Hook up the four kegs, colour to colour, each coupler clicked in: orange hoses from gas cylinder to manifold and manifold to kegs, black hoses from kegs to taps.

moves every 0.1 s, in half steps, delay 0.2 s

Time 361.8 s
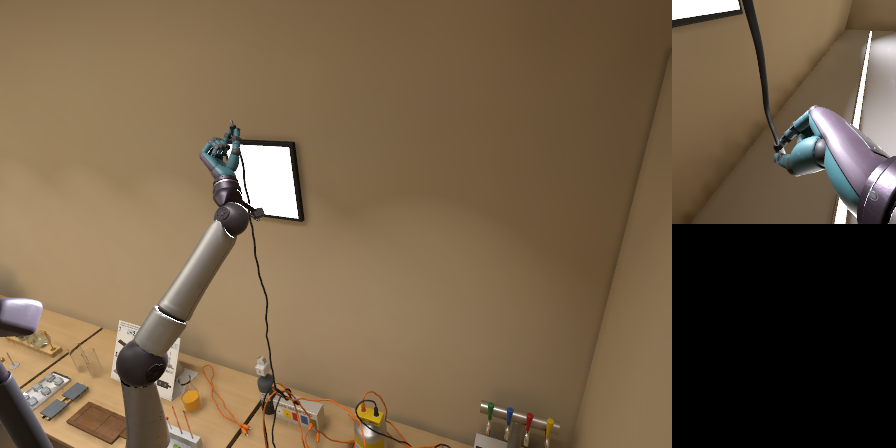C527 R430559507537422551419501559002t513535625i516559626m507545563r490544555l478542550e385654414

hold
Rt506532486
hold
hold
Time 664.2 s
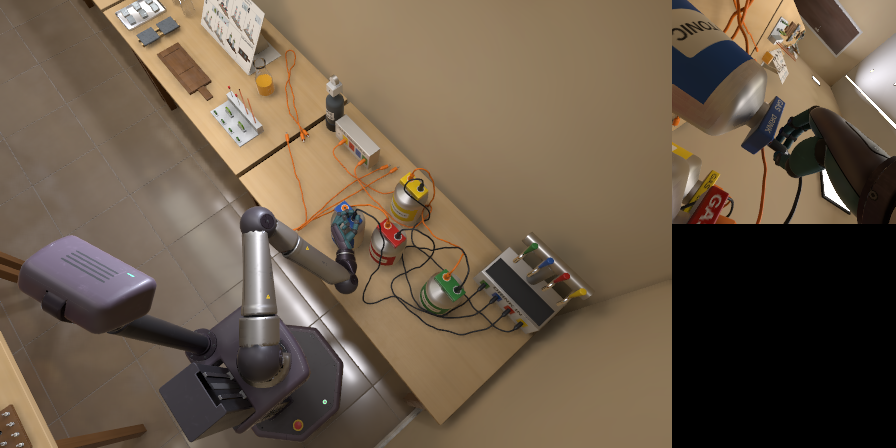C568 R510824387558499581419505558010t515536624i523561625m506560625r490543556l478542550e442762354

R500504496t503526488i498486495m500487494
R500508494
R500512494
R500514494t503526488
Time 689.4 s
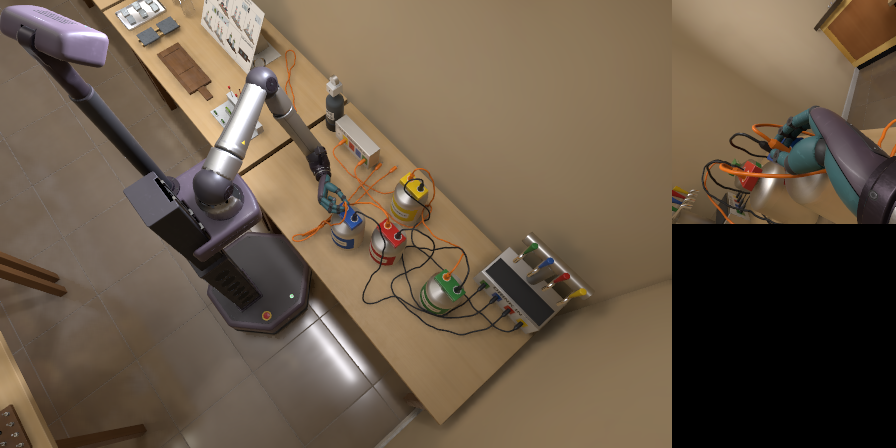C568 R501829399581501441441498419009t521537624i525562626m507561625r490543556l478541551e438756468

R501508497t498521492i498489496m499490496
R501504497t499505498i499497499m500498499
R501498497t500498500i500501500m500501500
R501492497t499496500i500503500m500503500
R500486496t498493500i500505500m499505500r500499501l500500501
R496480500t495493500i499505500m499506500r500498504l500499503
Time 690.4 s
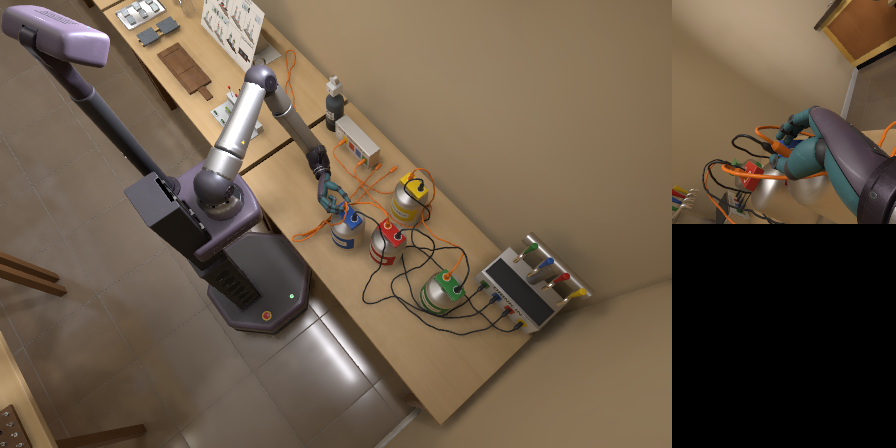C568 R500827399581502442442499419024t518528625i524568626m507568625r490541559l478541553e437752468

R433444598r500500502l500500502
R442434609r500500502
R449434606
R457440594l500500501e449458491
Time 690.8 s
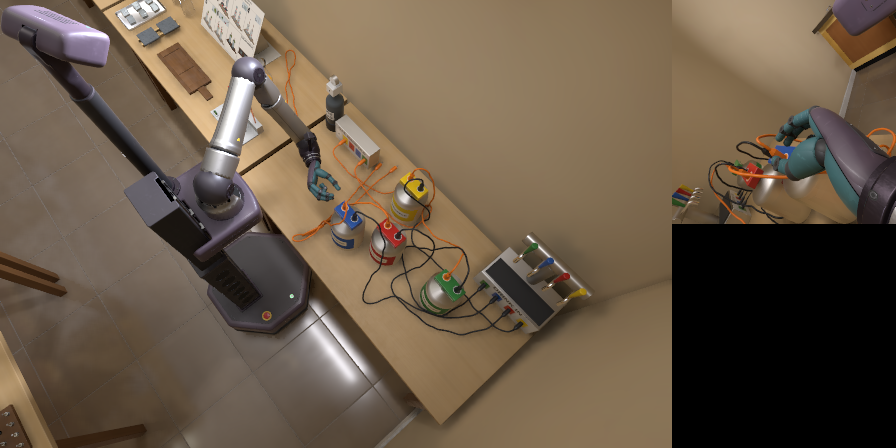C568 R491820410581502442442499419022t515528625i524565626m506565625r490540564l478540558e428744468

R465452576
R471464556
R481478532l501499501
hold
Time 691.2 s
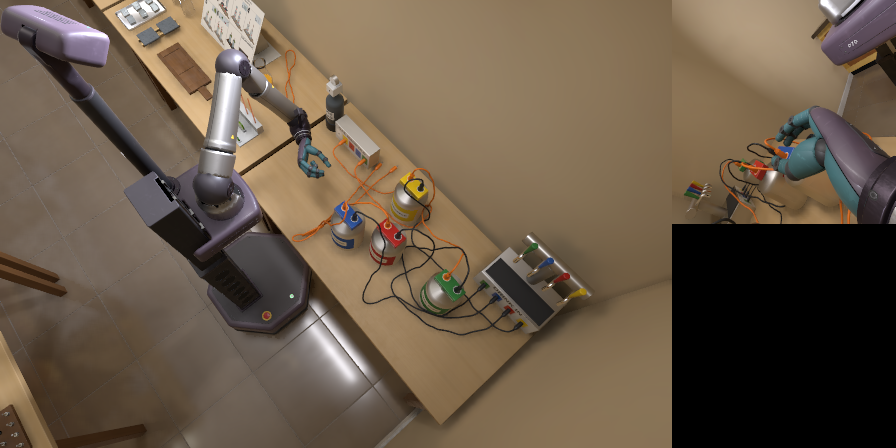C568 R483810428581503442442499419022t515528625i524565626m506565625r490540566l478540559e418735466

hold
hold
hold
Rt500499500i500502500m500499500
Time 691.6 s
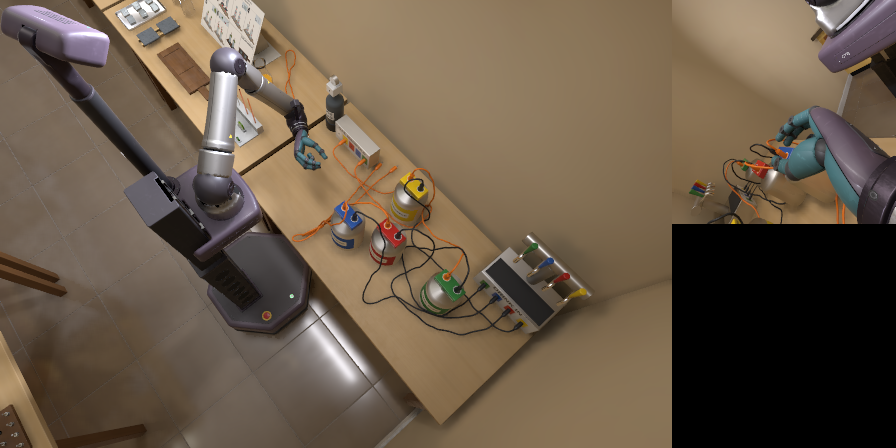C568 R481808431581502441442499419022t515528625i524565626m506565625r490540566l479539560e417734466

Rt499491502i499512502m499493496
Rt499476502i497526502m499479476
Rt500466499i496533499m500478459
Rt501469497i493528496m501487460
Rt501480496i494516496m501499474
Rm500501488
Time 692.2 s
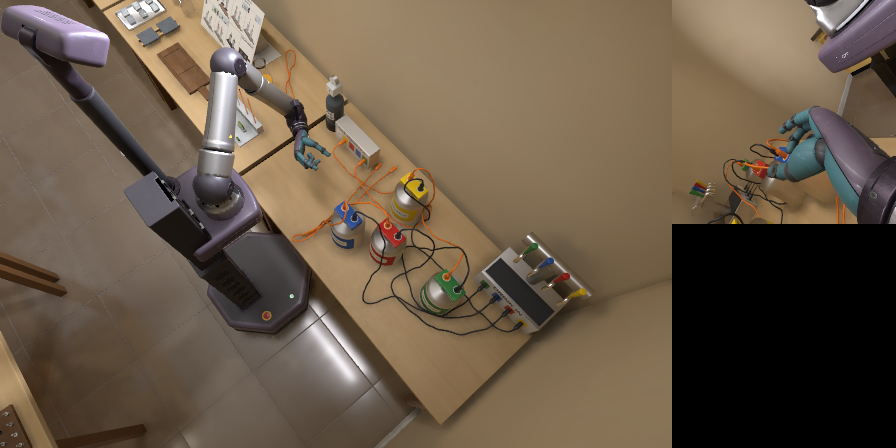C568 R481808431581502441442499419045t514508627i521589628m505545602r490540566l479539560e417734466

Rt500497499
hold
R498500496502500499500t500508501i500496501m500500499
R495502493511504500500t500516501i500489502
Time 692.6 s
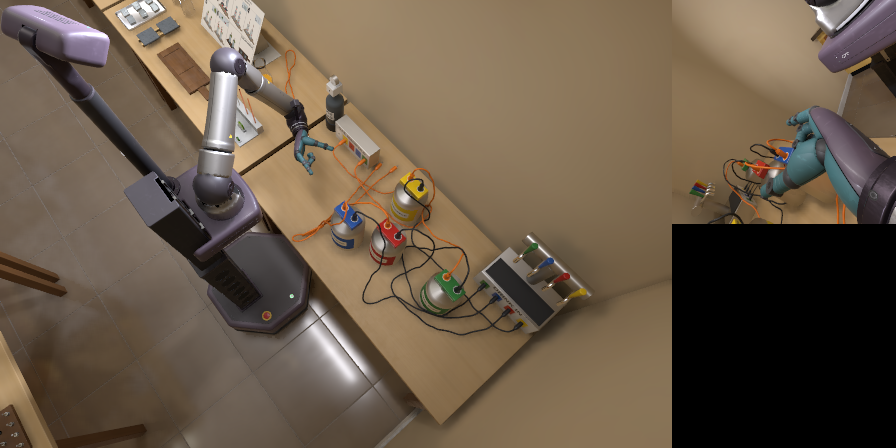C568 R481808431581502441442499419071t515488623i515605624m506543575r490540566l479539560e417734466

R488506488523510499500t500516498i500488501
R480518483542518497500t500513493i500487496
R472530479555524496500t500512485i499490491
R465544484565530494500t501510485i501487482
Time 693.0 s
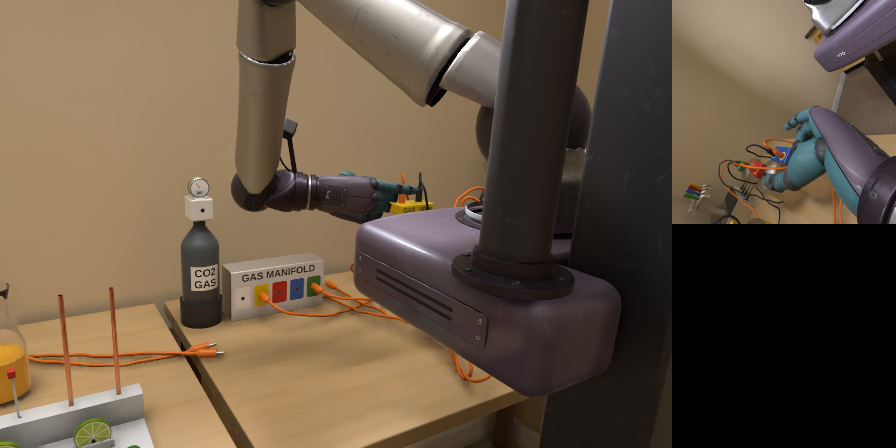C515 R529543469572506569569505428050t515504623i515593626m506543574r490540566l479539560e485467412

R502552461519534568500t501512489i501489486
R489558460522538569500t501512495i501490491
R480558461522542569500t501510498i501490498
R468556463523546568500t501507500i501493500e545458508
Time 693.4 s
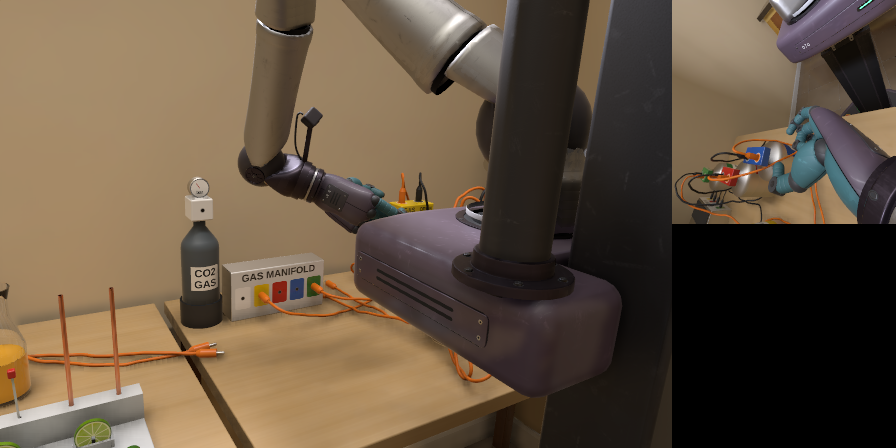C515 R530552462577529556546536419025t516520607i516576608m506543574r490540566l479539560e494455414

R458554467524548565500t500501499i501497499m500500499r500500499l500500499
R450550472526552561500t499496500i500497500m501500500r499500500
R443546477527554559500t500502500m501500500
R438540484526556557500t500503499i501492498m500500498r500500499l500501499
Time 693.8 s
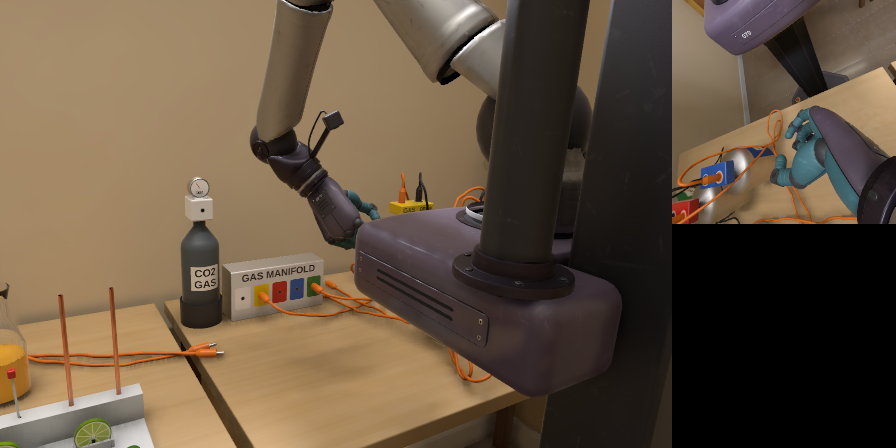C515 R524561456576547544512556418016t517526606i517569607m506543574r490540565l479539560e499450415

R434534492527558554500t500501500i500497500m499500500r500500501l500500501
R429528499526560552500t501503500l500500501
R427524508526564550500t501504499i501497499m500500501r500501500l501500500
R430518516525566548500t501502500i500500501m500500501r500501500l501500500
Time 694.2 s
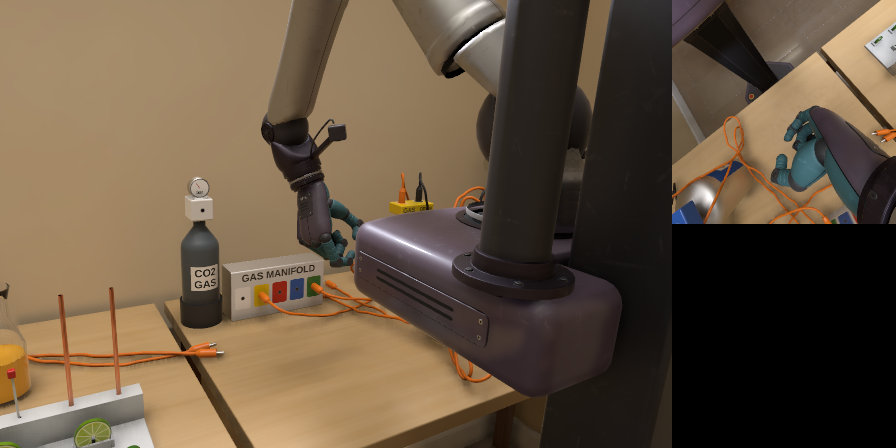C515 R513568453571565529469565431012t517526606i518564607m506543573r490540566l479539559e505446417

R431512522523566545500t500503499i501496499m500500499r500500499l500500499
R435508531522568543500t500500501i499502501m500500501r500499501l500500501e525488510
R436504537523570540500
R441500546522572538500m500500501
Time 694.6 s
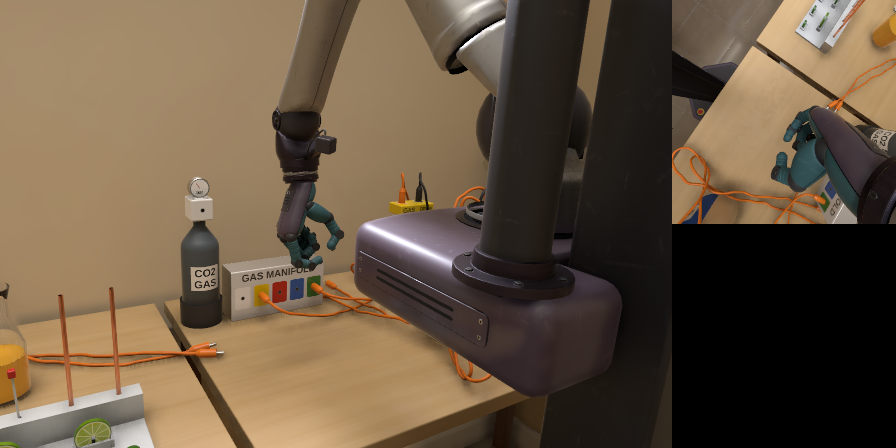C515 R501572455560579515432560458008t518530606i518562607m506543574r490541566l479539559e510443419

R447496552520572537500
R456494558519574535500l500500499
R464492563518574533500
R472492569517576532500
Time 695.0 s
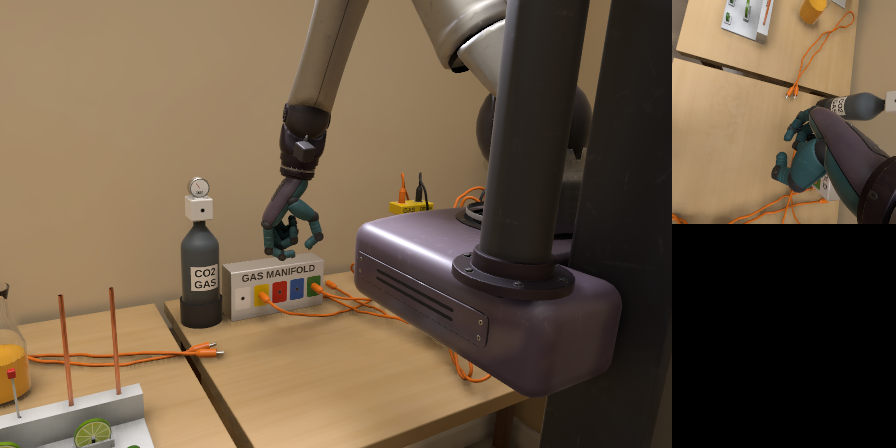C515 R490573462546589503411546497009t518530606i518565608m506543575r490540567l479539560e514442420

R481492571516576530500
R492494574515578528500
R500494575514578527500
R511496575515580524500
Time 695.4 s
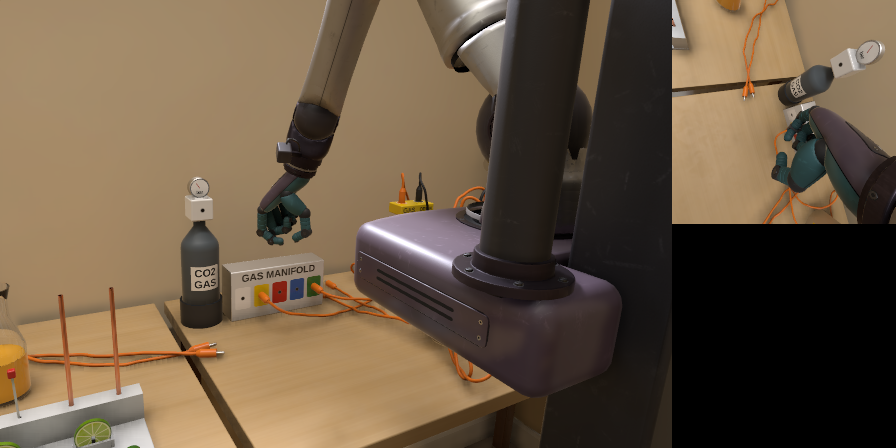C515 R484572475527596495414527544009t518530606i518565608m506543575r490540566l478539559e518441424

R519498576514580522500
R532504574513580520500
R541508573512580519500e531514547
R550514570511580517500e533518550
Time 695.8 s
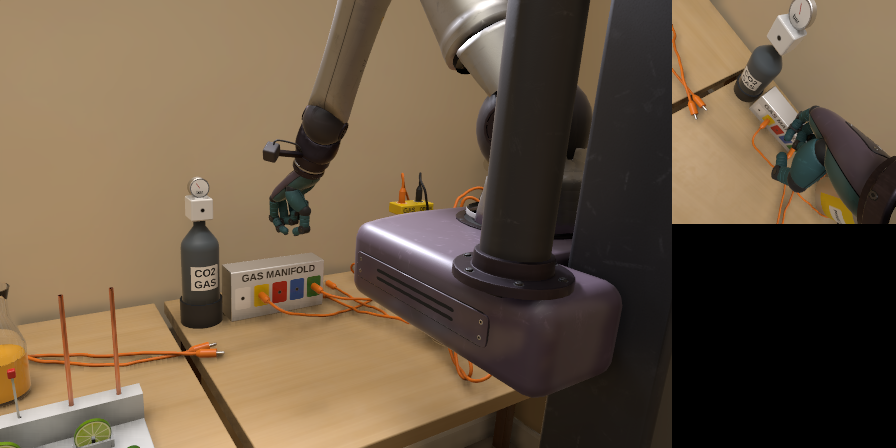C515 R485572486514599493436514576009t518530606i518565608m506543575r490540566l478539559e520442428

R559518565510582515500e524520546
R566524558508582514500
R574532551507582512500
R580540542505580508500
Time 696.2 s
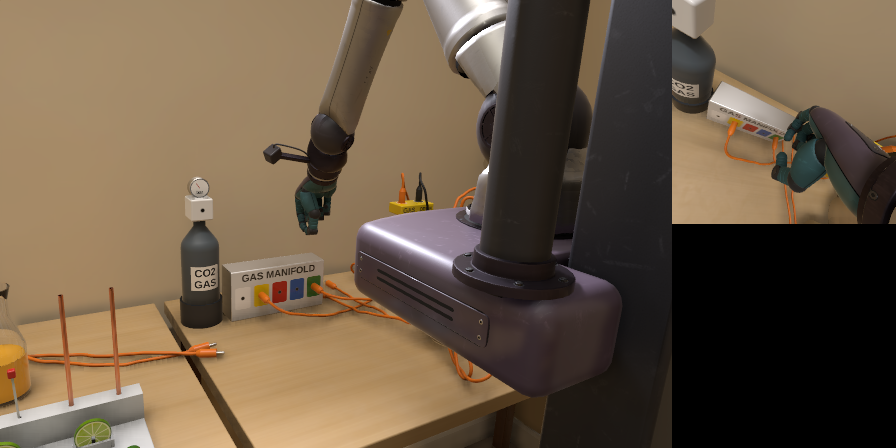C515 R493574497502600495475505597009t518530606i518565608m506543575r490540566l478539559e525444435

R587550533504580507500
R592562523504578502500
R596572514502578499500
R594588503502574496500
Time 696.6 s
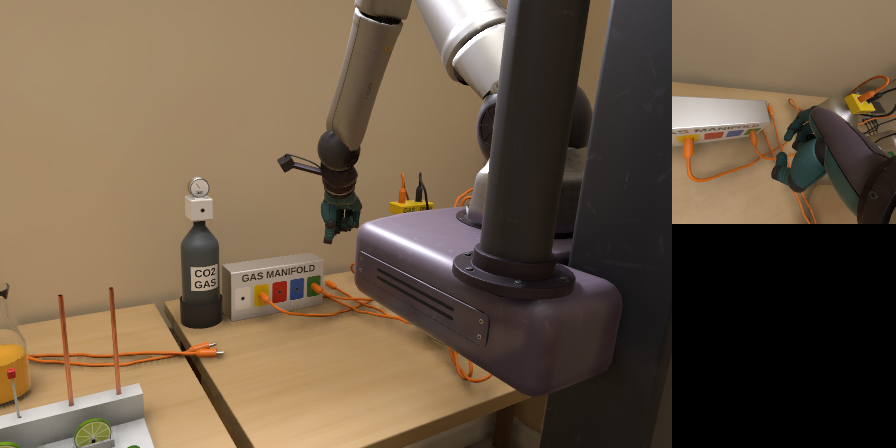C515 R505581504495600499520502598009t518530606i518565608m506543575r490540566l478539559e525449441

R592602492500568496500
R577608487499556494500
R562606485497542492500
R539592487499528494500
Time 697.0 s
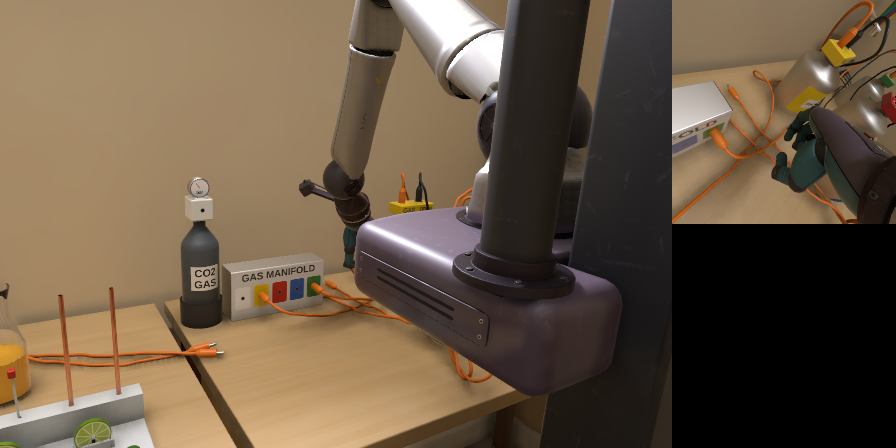C515 R522598505497600501561501579009t518530606i518565608m506543575r490540567l478539559e521463452

R524574490
R512546493
R504524495500502500500
hold
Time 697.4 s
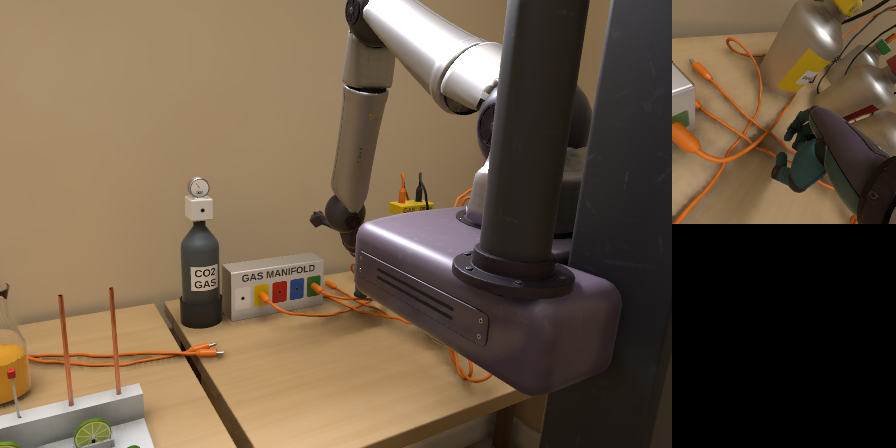C515 R527610503500600500570500571009t518530606i518565608m506543575r490540567l478539559e519473457

hold
R502498499
hold
R504502500
R506510501
R507520503
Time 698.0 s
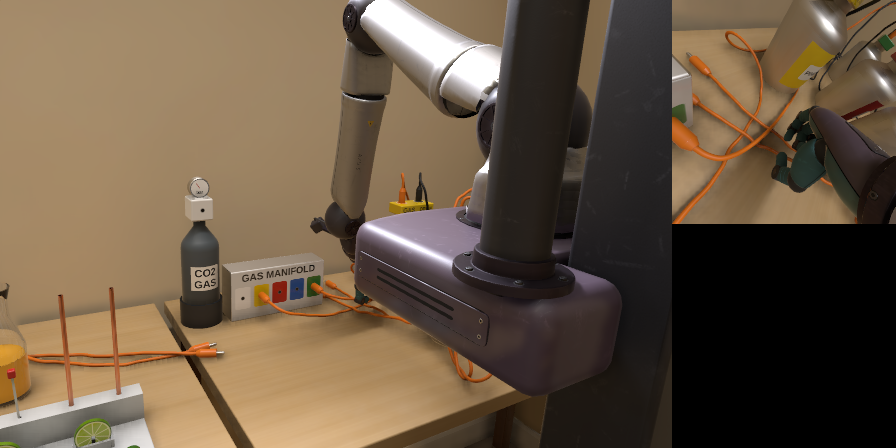C515 R527612503500600500570500571009t518530606i518565608m506543575r490540567l478539559e518476458

R507530503
R506536501
R504536500
R503534498
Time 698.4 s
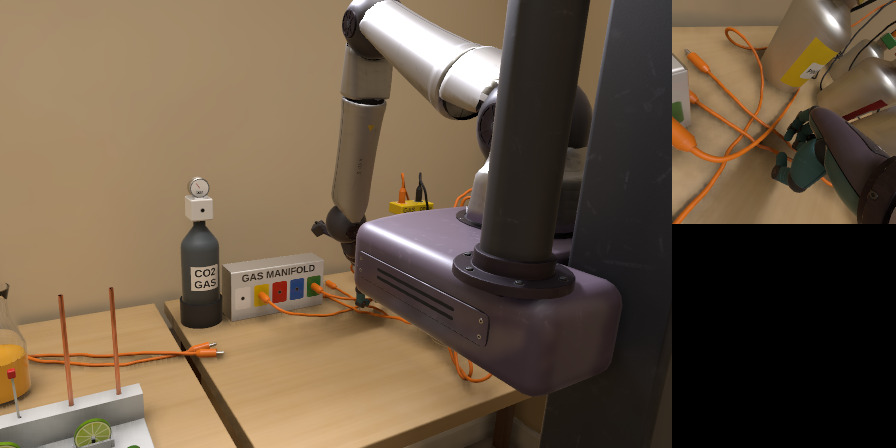C515 R528615503500600500570500571009t518530606i518565608m506543575r490540567l478539559e518478459

R502528499
R502520499
hold
hold
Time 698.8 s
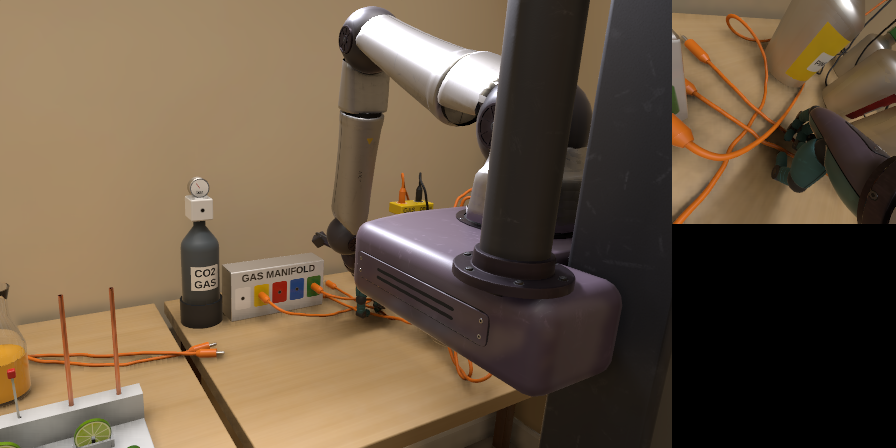C515 R528621503500600500570500571009t518530606i518565608m506543575r490540567l478539559e516484460

hold
hold
hold
R502500499
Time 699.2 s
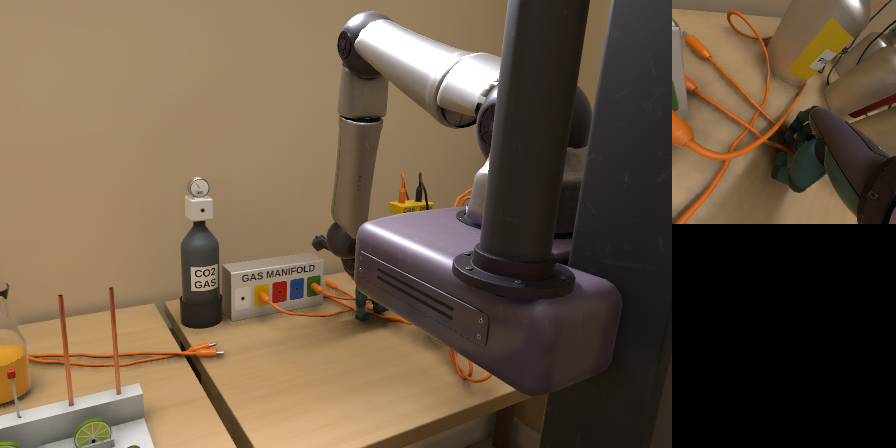C515 R528622503500600501570500571009t518530606i518565608m506543575r490540566l478539559e516485460

R502502499
R502506499
R502508499
R502510499
R502510499
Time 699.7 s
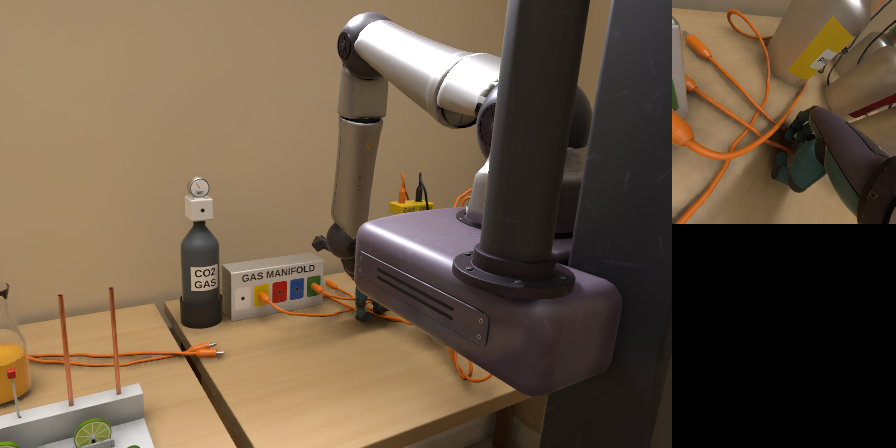C515 R528622503500600500570500571009t518530606i518565608m506543575r490540566l478539559e516485461

R501510497i500500501
R501498497
R501496497
hold
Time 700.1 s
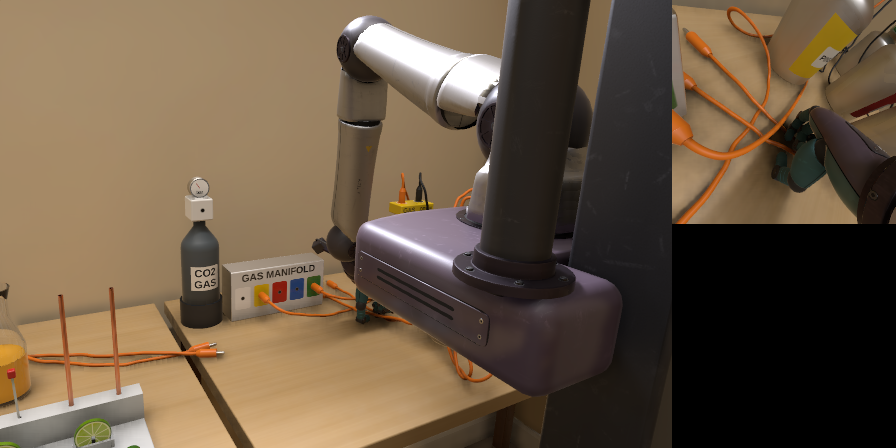C515 R528624504500600501570499571009t518530606i518564607m506543575r490540566l478539559e516487461

hold
R502500499
hold
Rt500505500i501495500
hold
Ri501495500
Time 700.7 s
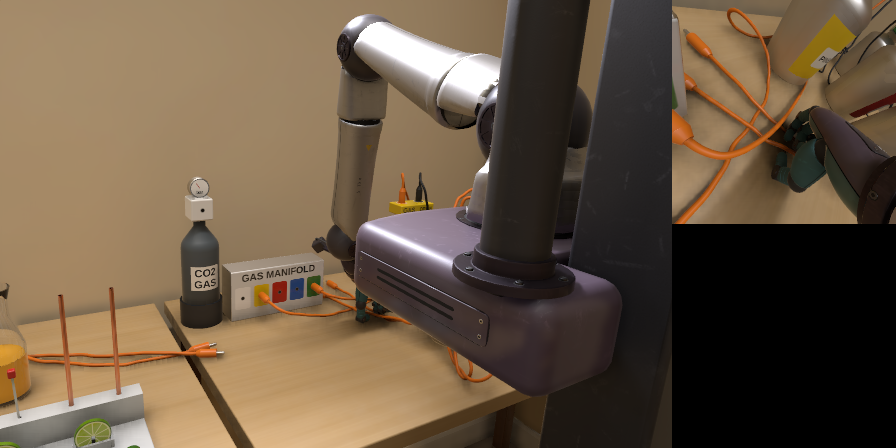C515 R528623503500600501570500571009t518530606i518564608m506543575r490540567l478539559e516486461

Ri500494500
Rt500501500
Rt500497500i500494500
Rt500496500i501494500
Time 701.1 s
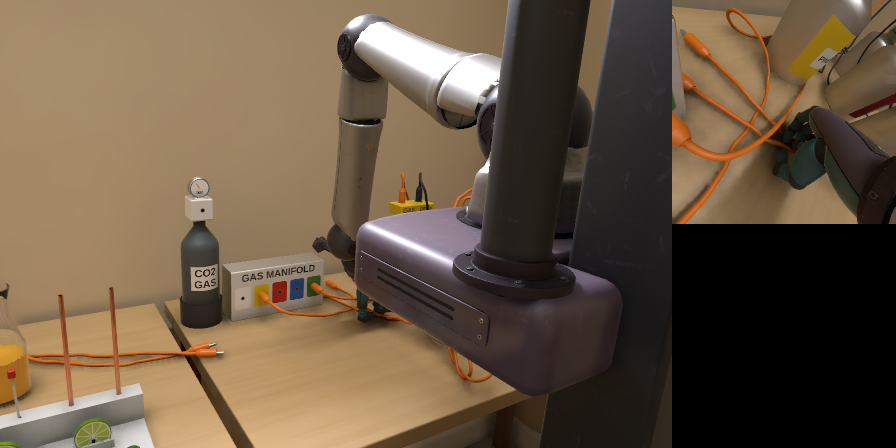C515 R528623504500600501570499571002t518534607i518560608m506543574r490540566l478539559e516486461

Ri501494499
Ri501494499
Ri501494499
Ri501495499
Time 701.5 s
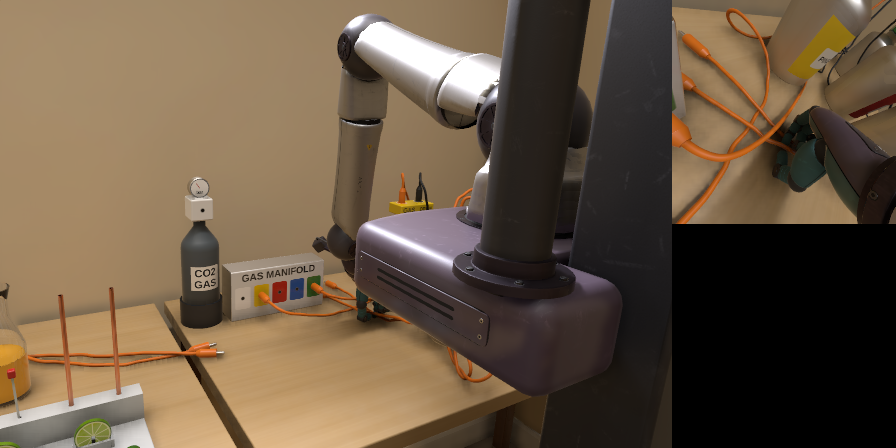C515 R528623504500600501570499571003t518531607i519555609m506543574r490540567l478539559e516486461

Ri501495498
R498500497t500503499i500498498r500501499
Rt501509497i501494496m500500498r500500498l501500498
Rt500505500i500498500m500501500r500501500l501500500
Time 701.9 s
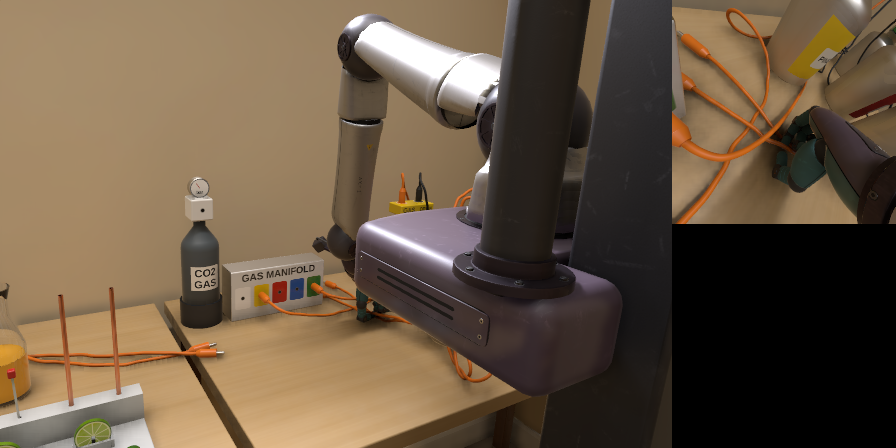C515 R528623504500600501570500571001t518531607i520550608m506543574r490540567l478539559e516486461

Rt500504501l500500501
Rt500503499i500496499r500501500l500500501
R502502499t501511494i502490493m500500497r500500497l500500498
Rt502517490i503485488
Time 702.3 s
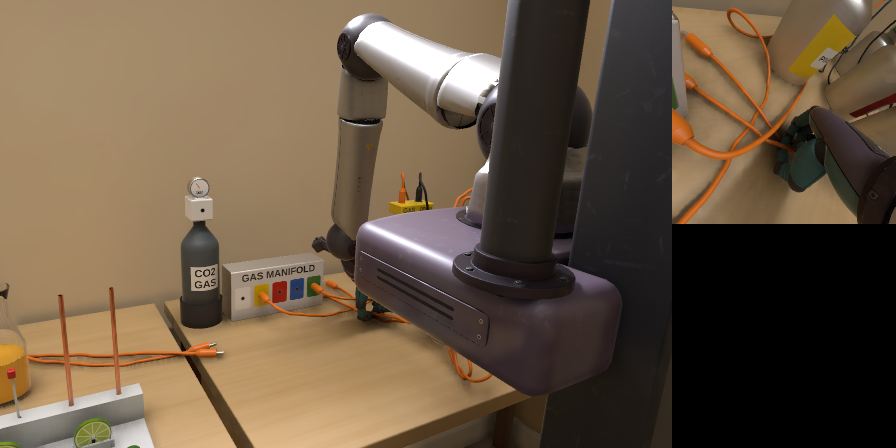C515 R528623503500600501570500571000t517535607i520549607m506544574r490540566l479539559e516486461

Rt502517490i504485488r500500497
R502500499m500500497r500500497l501501497
Rt502515491m500500497
Rm500500497r500500497
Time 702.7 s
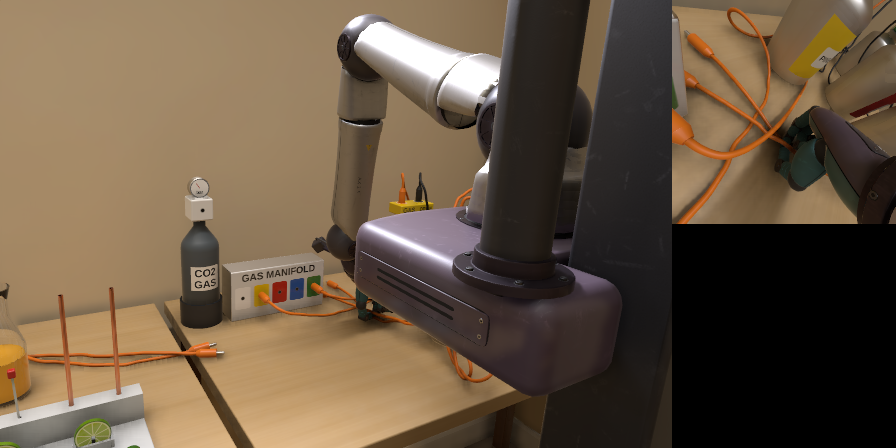C515 R528623503500600501570500571000t518538605i520547606m506544571r490541563l479539557e516486461

Rm500500497r500500497l500500498
Rm500500497l500500498
Rm500500497r500501497l500500498
Rm500500497l500501498
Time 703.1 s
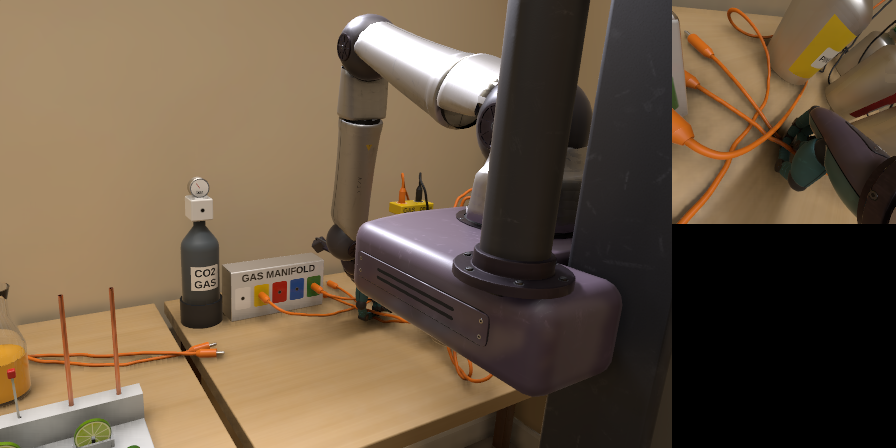C515 R528623503500600501570500571000t517538605i520547606m506544568r490541560l479540554e516486461

R501498497500502500500m500500497
R500494488500506500500r499501499
R496486479500512500500m500501498l500501499
R495480465500518500500r500501499
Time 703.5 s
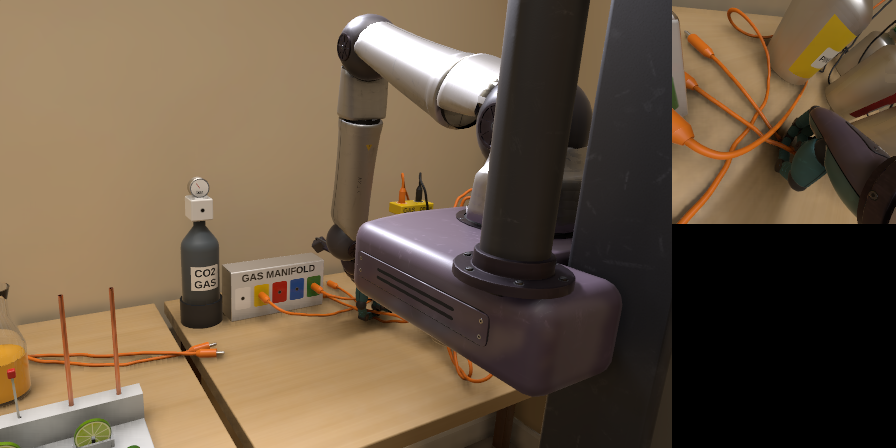C515 R528623503500600501570500571000t517538605i520547606m506544564r490541557l479541552e516486461

R490476454500524500500r500501499
R485480441500530500500r500501499
R476484428500536500500
R472490416500540500500
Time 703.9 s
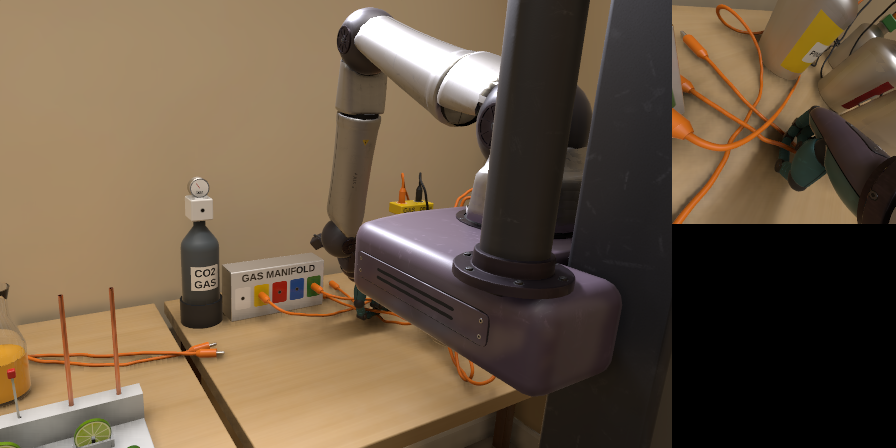C515 R527620498500600501577500563000t517538605i520547606m506545562r490543556l478542551e515482459

R466494411500542500500
R462496408499542498500
R459496408499542498500
R457498409497542499500
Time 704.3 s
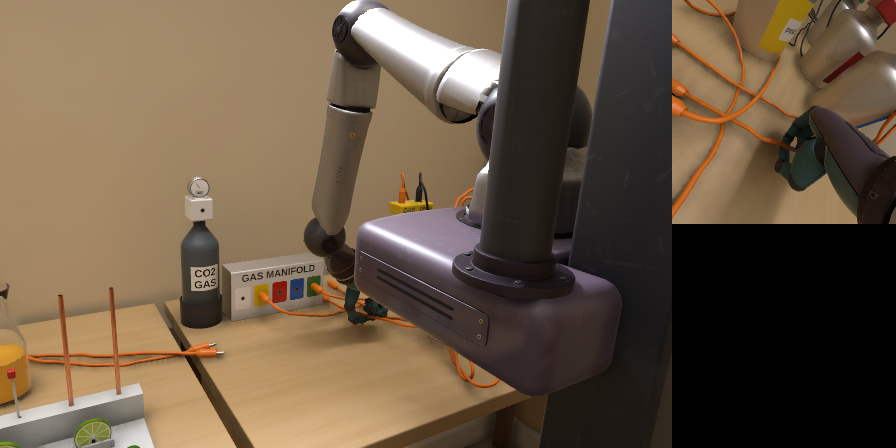C515 R522618485500600501589500545000t517538605i520547606m506545562r490543556l478542551e513481457

R456498410498540501500
R455500413498540501500e474508485
R452502412500538500500e472512485
R452506415500538500500e473514486
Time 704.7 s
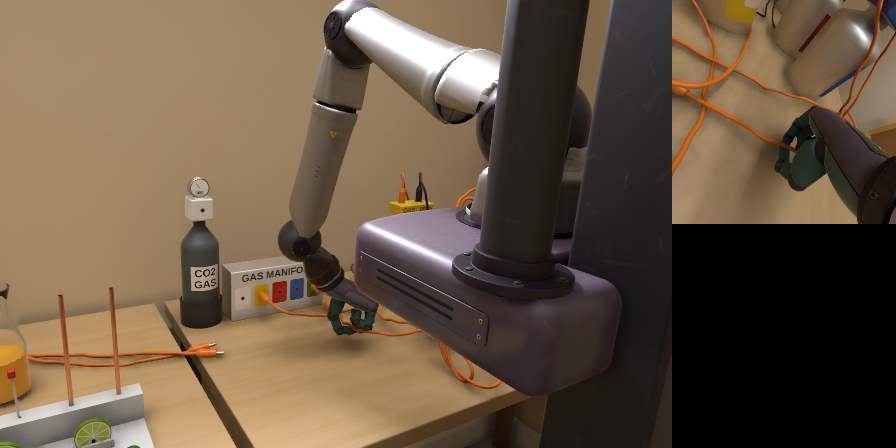C515 R515618472500600501597499525000t517538605i520547606m506545562r490543556l478542551e510481455

R452508415500536500500e474520488
R452510419498534501500e475522490
R452510424498530501500
R459510434498526501500
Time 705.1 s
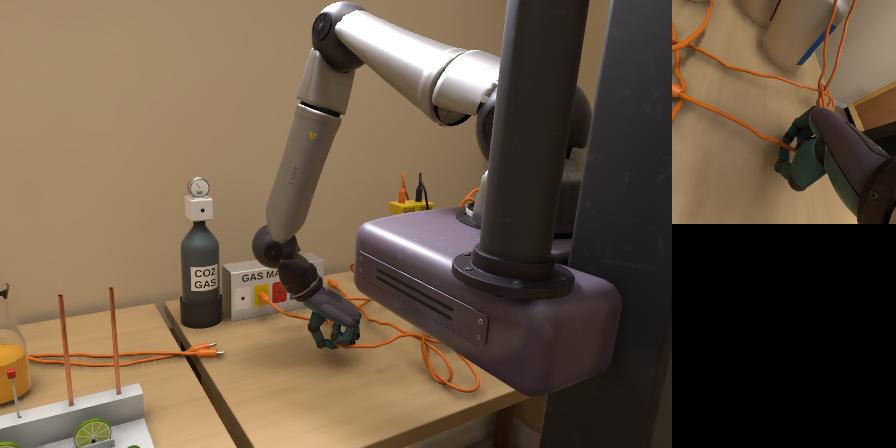C515 R506619457501600501600499502000t517538605i520547606m506545562r490543556l478542551e504484452

R465510444500522500500
R474508458500518500500
R481506469500514500500
hold
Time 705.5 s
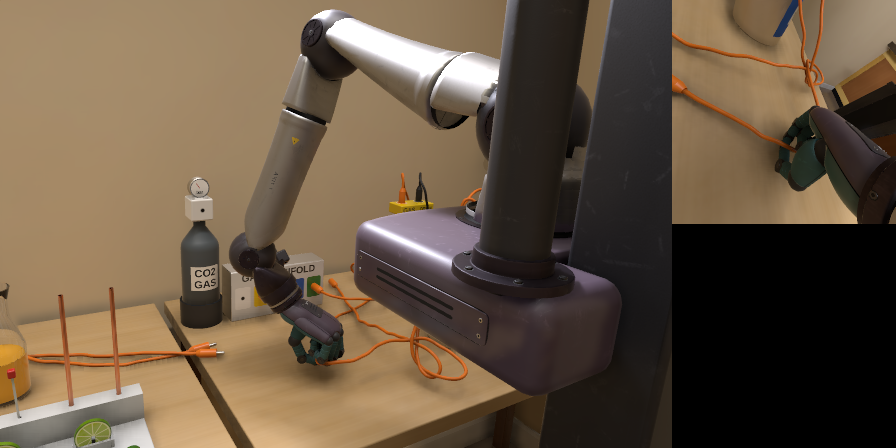C515 R500621447500600500599500489000t517538605i520547606m506545562r490543556l478542551e502487451

R496500490
hold
hold
hold
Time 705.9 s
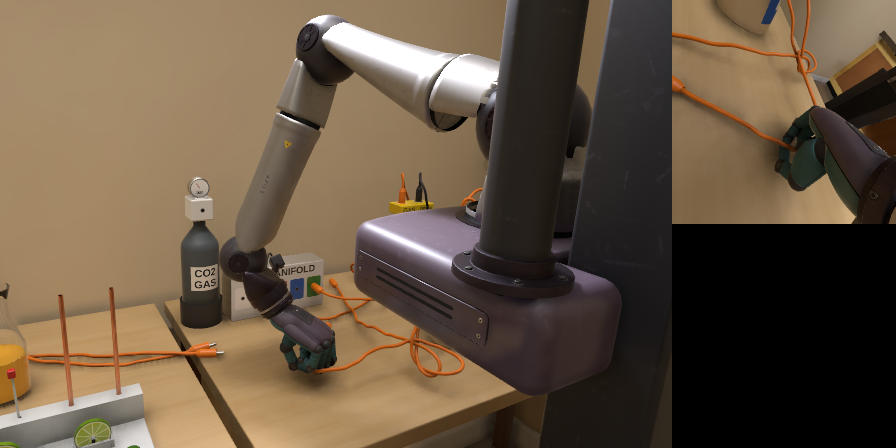C515 R497621443501600500599499483000t517538605i520547606m506545562r490543556l478542551e500488451

Rt502515492i503487490
Rt501508496i501496495m500498503r500499502l501499502
Rt501497500i499511500m500497506r500499503l501499503
Rt500490501i497519501m500499507r500499506l501498507
Rt500488502m500500506r500499506l501498506
Rt500488502m500501508l500499505
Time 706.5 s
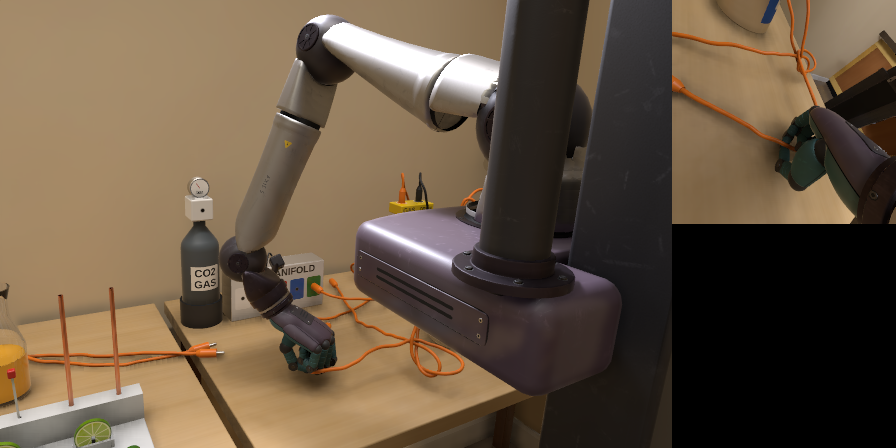C515 R497621443501600500599500483000t517538605i520552606m506543566r490542558l479541553e500488451

R502500499t500493501m500500505r500500505l500500502
Rt500496500r500500505l500500502
Rr500499505l500500501
Rr500499504
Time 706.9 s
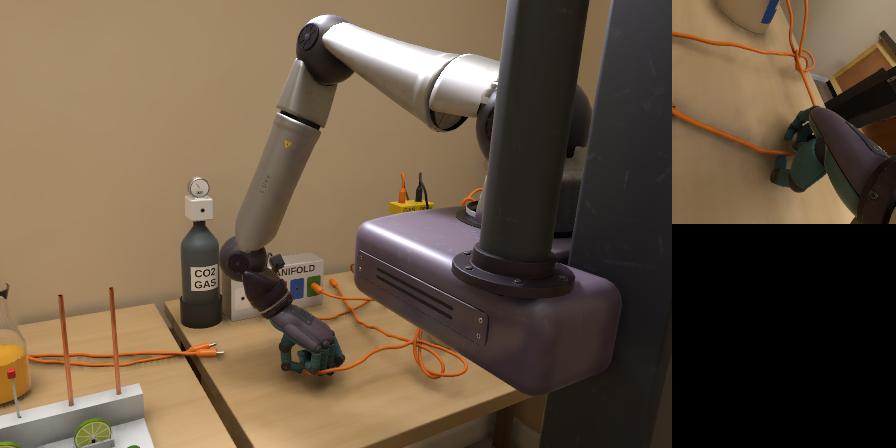C515 R497621443501600500599500483016t517524607i517566607m506543574r490541565l479539559e500488451

R502494499t500501500
R502480499t501502500
R502462499t500503499r500499501
R503440501t500503499r500500499
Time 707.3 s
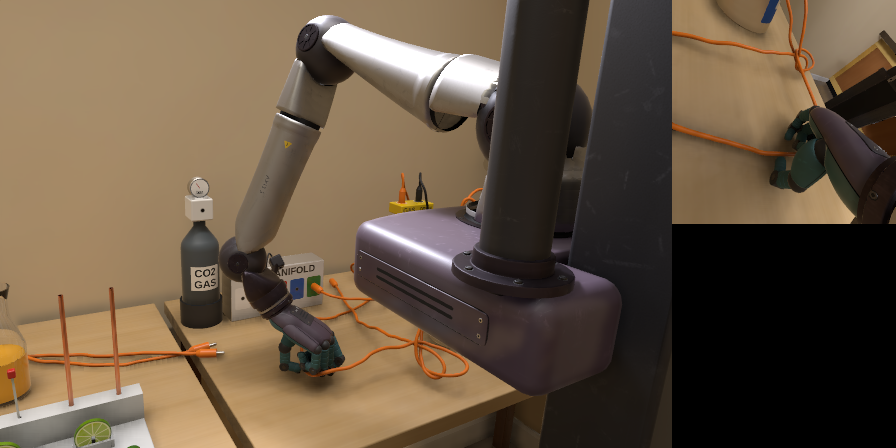C515 R497621443501600500599500483016t517524607i517566607m506543574r490540570l479539560e500488451

R503422501t500503499
R503406501t500503500r500500498
R502402499t500503500e532418480
R503410498r500500498
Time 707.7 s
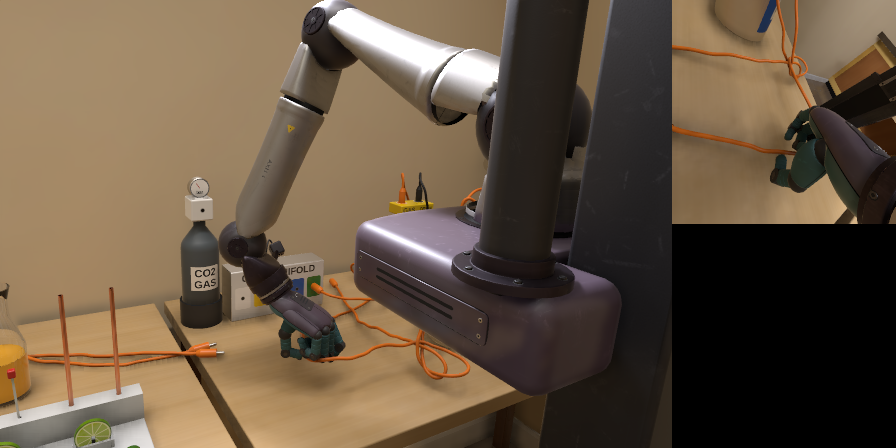C515 R497614443500600500599500483014t517526606i517566607m506543574r490540569l479539560e503481450

R503430498t500501500r500500498
R503456498t500499500
hold
R503492501
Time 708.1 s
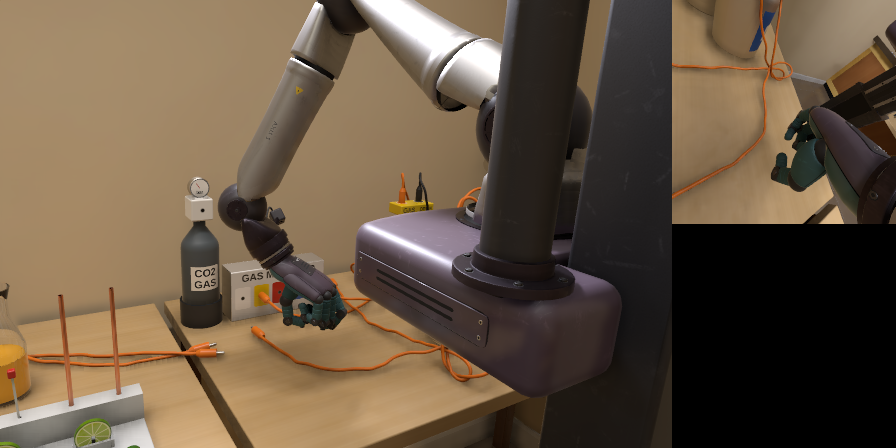C515 R497599443500600501599500483011t517529606i517566607m506543574r490540567l478539560e508469447

R503498501
hold
Rt500502500i500498500
R511498517500496500500t500502499i500498499m500500499r500501499
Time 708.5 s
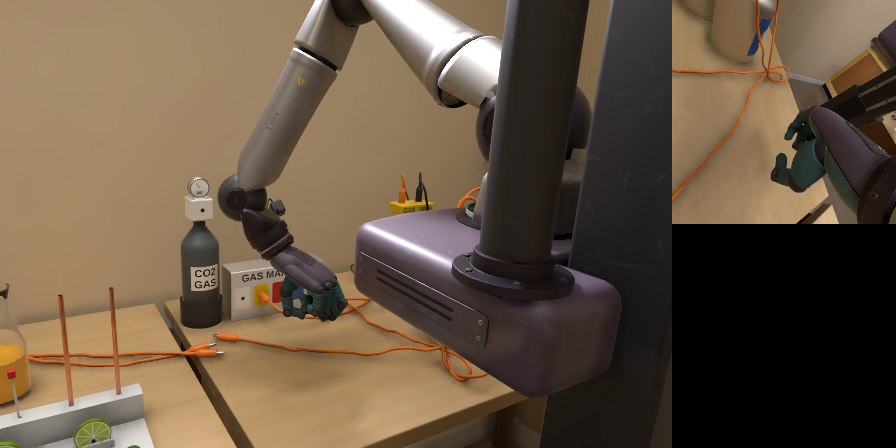C515 R497596443501600500599500483012t517528606i517566607m506543574r490540567l478539560e509467446

R521498541500490500500t500501500i500499500m499500500
R538498576500482500500t500503499i500497499m500500499
R551498605500474500500t501506498i501494498m500500497r500500497l500500497
R563498628500466500500t500499500i500499500m500500501r500499500l501500500
R569498641501462502500t500498501i500502501r500500501
